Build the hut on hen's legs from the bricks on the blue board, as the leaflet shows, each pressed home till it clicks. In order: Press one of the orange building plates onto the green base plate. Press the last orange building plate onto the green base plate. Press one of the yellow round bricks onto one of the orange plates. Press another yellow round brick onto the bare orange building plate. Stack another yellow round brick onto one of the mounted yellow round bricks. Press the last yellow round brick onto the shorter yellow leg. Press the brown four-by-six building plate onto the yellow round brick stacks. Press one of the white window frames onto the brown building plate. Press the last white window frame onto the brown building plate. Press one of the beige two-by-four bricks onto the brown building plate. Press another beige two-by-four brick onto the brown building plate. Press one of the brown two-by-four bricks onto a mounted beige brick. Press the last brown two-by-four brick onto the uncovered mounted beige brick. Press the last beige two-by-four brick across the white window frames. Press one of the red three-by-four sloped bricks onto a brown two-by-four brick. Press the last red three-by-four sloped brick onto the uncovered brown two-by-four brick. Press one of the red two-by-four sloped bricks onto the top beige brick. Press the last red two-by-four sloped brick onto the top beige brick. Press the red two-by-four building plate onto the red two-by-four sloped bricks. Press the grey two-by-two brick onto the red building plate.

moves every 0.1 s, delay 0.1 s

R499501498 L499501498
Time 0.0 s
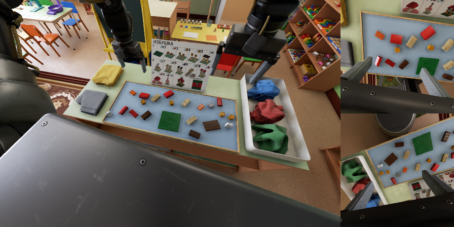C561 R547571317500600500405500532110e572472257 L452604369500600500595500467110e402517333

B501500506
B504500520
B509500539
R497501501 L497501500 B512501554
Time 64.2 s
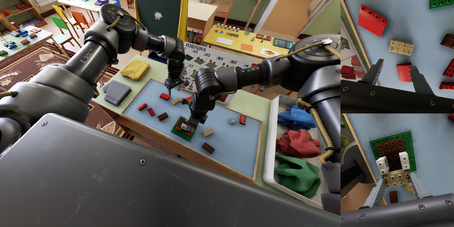C561 R529647310500600500550500586056e582550304 L504654371500600500420500440063e455551346

hold
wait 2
R498502501
R497504502e499500501
R497505501e499501501
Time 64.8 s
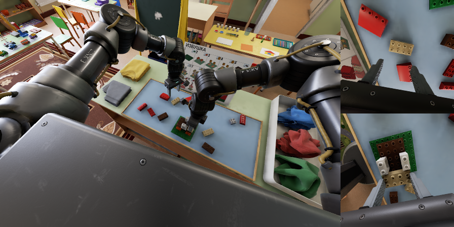C561 R528648310500600500550500586056e581551304 L504654371500600500420500440063e455551346

R498505500
R499506498
R500505499500499500500
R500503500500498500500
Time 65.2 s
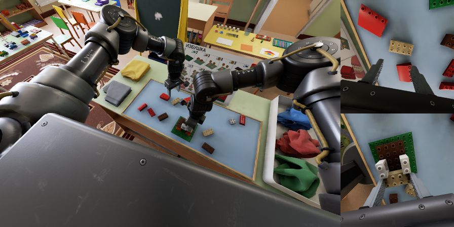C561 R528650310500600500550500586056e580552304 L504655371500600500420500440063e456552346

R500501501500498500500
R500501499500501500500
R501501497500504500500
R499501497500502500500
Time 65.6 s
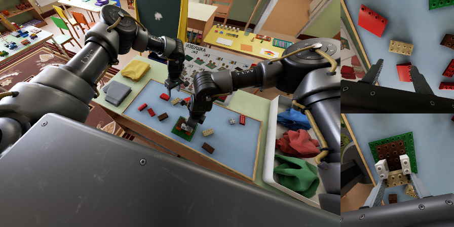C561 R528651311500600500549500587056e580552304 L504655371500600500420500440063e456552347

R497501497500499500500
R497505498
R500508499
R501511499
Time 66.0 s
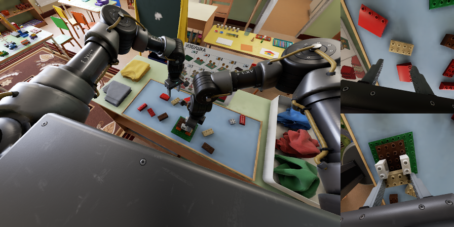C561 R528651310500600500550500586056e580553304 L504655371500600500420500440063e455552347

R501514498
hold
R501512498
hold
hold
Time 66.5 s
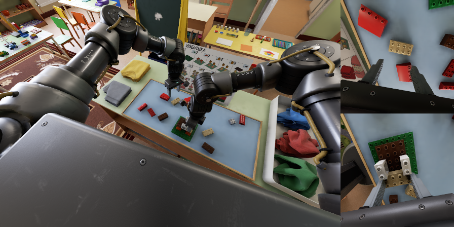C561 R528652311500600500550500587056e581554305 L505655371500600500420500440063e456552347

R500507499 L501500497
R500502499 L504500493
R500501499 L507505487
R500501499500500499512 L509509483
R500500498 L508511484
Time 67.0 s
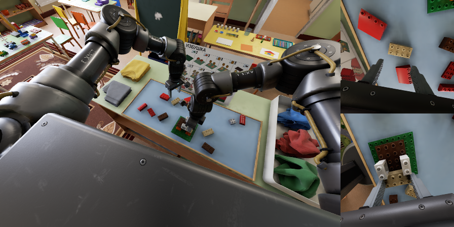C561 R528651310499600500550500587056e581553304 L506655368500600500420500440063e456552346

L505509489
R499498499 L502506494
R499496499
R500492498500500500500
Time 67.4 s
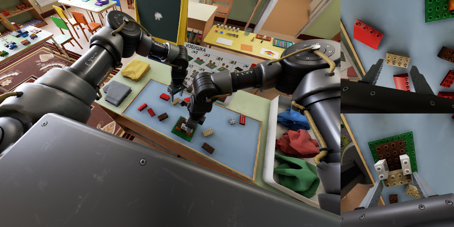C561 R528651310500600500550500587068e580553304 L509659364500600500420500440063e458555346

R502489497
R509490493500502500500
R516495486500503500462
R525502480500504500500
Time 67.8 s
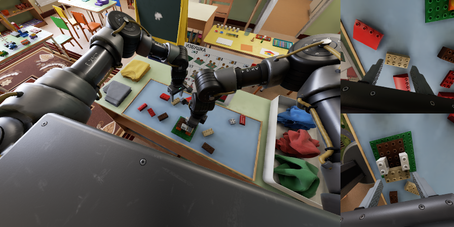C561 R530647309500600500551500586068e583550304 L509659364500600500420500440063e459555346

R531507476500505500500
R534511474500505500500
R534514474500505500500
R533515474499505500500
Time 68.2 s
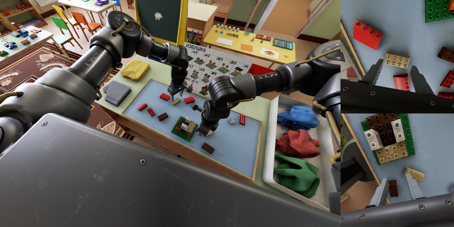C561 R542649301500600500556500583033e595552300 L509659364500600500420500440063e458555346

R529513477499505500500e532510485
R523510482500504499500e523507488 Le508501499
R514505489e514503492
R505502494
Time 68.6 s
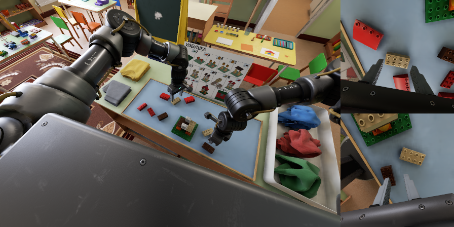C561 R554653292500600500562500578030e606555294 L509658364500600500420500440063e458553346

R500501497
hold
hold
hold
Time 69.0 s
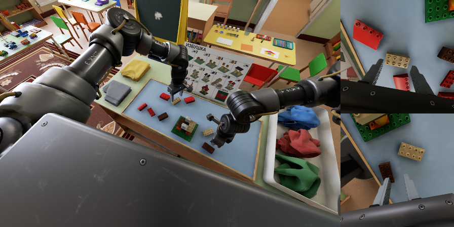C561 R556654290500600500562500578030e608555294 L509658364500600500420500440063e459553346

hold
L498511499
L498520500
L498519500
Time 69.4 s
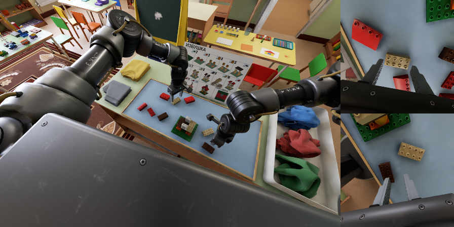C561 R556654290500600500562500578030e608555294 L509661364500600500420500440063e459554346

L499511499
L499505498
L499502498500500500495
L499502498
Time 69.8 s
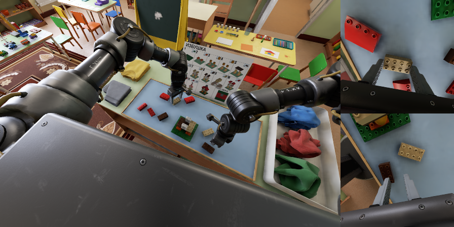C561 R556654290500600500562500578030e608555294 L508665364500600500420500440063e460558346

L499503498
L499503498
L499503499
hold
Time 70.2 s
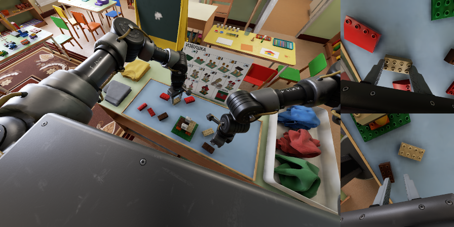C561 R556654290500600500562500578030e608555294 L509665364500600500420500440058e460559346

L499503499500500500460
L499503499500500500460
L499503499500500500490
L499503499500500500490
L499502499500500500490
L499501499
L499498498
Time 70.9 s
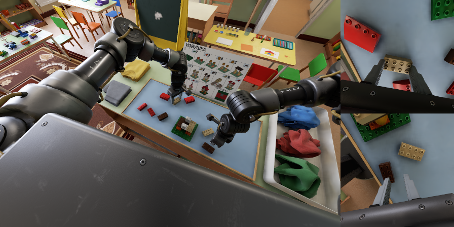C561 R556654290500600500562500578030e608555294 L509665364500600500420500440057e460559346

L499492497500499500500
L500485491500498500500
L500478482500496500500
L501473471500493500500
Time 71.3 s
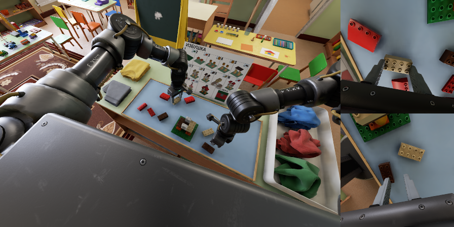C561 R556654290500600500562500578030e608555294 L509662363500600500421500439057e459556346

L502470462500491501500
L504470456500490501500
L504469454499489500500
L504471453499489500500e505483498
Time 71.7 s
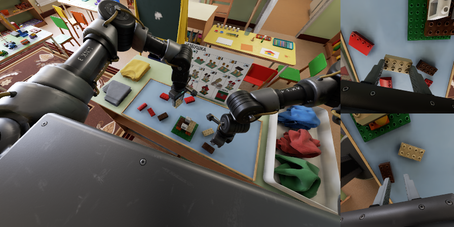C561 R556654290500600500562500578030e608555294 L510648346500600501430501428057e456549346

L503474453499489500500
L504480454500489501500
L504488456500490501500
L504498463499491500500
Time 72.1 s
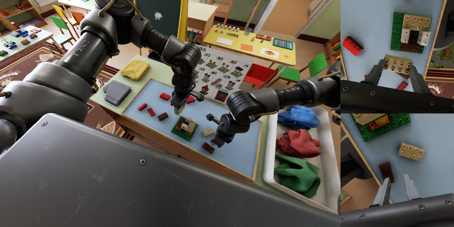C561 R556654290500600500562500578030e608555294 L512638328500600501442501418057e459542345

L502509474499494500500
L500519485
L499524494500499500500
L499521498
